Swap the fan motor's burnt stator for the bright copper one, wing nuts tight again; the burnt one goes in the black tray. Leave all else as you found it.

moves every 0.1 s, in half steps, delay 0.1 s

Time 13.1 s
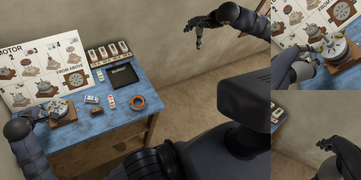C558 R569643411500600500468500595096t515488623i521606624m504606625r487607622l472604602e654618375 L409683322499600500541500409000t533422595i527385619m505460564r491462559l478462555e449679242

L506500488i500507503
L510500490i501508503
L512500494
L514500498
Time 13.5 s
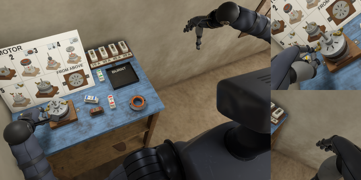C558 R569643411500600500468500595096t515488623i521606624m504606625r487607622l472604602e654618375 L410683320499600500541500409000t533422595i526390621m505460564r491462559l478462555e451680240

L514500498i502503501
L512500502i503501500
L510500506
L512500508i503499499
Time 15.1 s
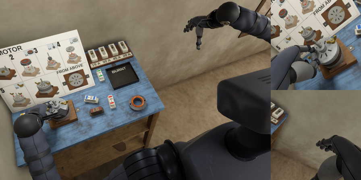C558 R569643411500600500468500595096t515488623i521606624m504606625r487607622l472604602e654618375 L415683325500600499541500409000t533422595i531391621m505460564r491462559l478462555e449679243

L488498506i499495498
L488500504
L488500500i498496498
L488500498i497497498
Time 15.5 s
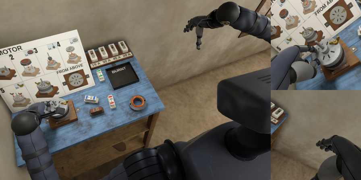C558 R569643411500600500468500595096t515488623i521606624m504606625r487607622l472604602e654618375 L413683327500600500541500409000t533422595i532387620m505460564r491462559l478462555e448678244

L488500498i496498499
L488500496i496500500
L488500492i496499500
L490500488i497501500
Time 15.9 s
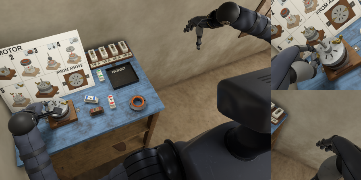C558 R569643411500600500468500595096t515488623i521606624m504606625r487607622l472604602e654618375 L410683326499600500541500409000t533422595i530386619m505460564r491462559l478462555e448678244

L492500488i497501501
L494500488i497502501
L496500486
L498502486i497504502
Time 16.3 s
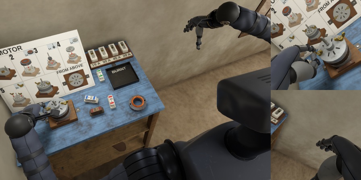C558 R569643411500600500468500595096t515488623i521606624m504606625r487607622l472604602e654618375 L409683325499600500541500409000t533422595i529384619m505460564r491462559l478462555e448678243

L498502486i498505502
L500502486i498506503
L504502486i498507503
L508500486i499508503
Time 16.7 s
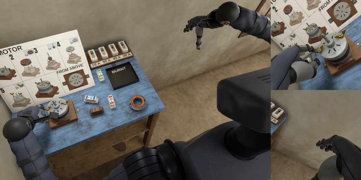C558 R569643411500600500468500595096t515488623i521606624m504606625r487607622l472604602e654618375 L408683322499600500541500409000t533422595i528385619m505460564r491462559l478462555e449678242

L508500488
L510500490i500508503
L512500494i501506502
L512500498
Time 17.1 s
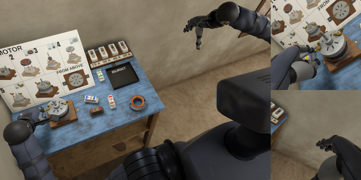C558 R569643411500600500468500595096t515488623i521606624m504606625r487607622l472604602e654618375 L410683320499600500541500409000t533422595i526391622m505460564r491462559l478462555e451680240

L514500500i502501500
L514500502i503500500
L514500504
L512500506i504499500
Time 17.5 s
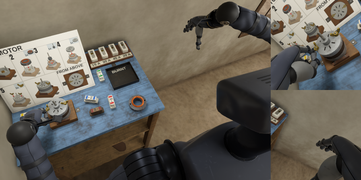C558 R569643411500600500468500595096t515488623i521606624m504606625r487607622l472604602e654618375 L412683319499600500542500409000t533422595i526395623m505460564r491462559l478462555e452680240

L510500508i504498499
L510500510i504497499
L508500512i503496499
L506500512i503495498
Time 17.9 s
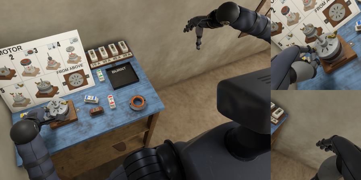C558 R569643411500600500468500595096t515488623i521606624m504606625r487607622l472604602e654618375 L414683321500600500542500409000t533422595i529395623m505460564r491462559l478462555e452681240

L504500512
L502498512i502496498
L500498512i501495498
L498498512
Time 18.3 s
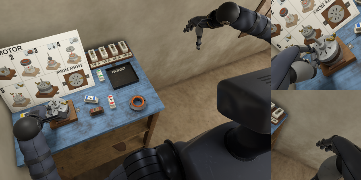C558 R569643411500600500468500595096t515488623i521606624m504606625r487607622l472604602e654618375 L415683323500600499541500409000t533422595i530393622m505460564r491462559l478462555e451680241

L496500514i501494498
L494500514i501493498
L492500510i501492497
L488498508i500494497
